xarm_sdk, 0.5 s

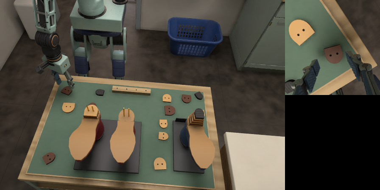R 409 -84 75, 0 0 -100, -36 -93 0, 65. Base. Camera 1050 302 932, -58 0 -82, -6 100 5
arm.set_servo_cartesian([409.2, -83.9, 75.1, -180.0, -0.1, -21.1])
arm.set_gripper_position(401)
base.move(0.0, 0.0, 0.0)

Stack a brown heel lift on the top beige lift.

arm.set_servo_cartesian([408.3, -84.8, 71.1, -179.9, 0.0, -20.9])
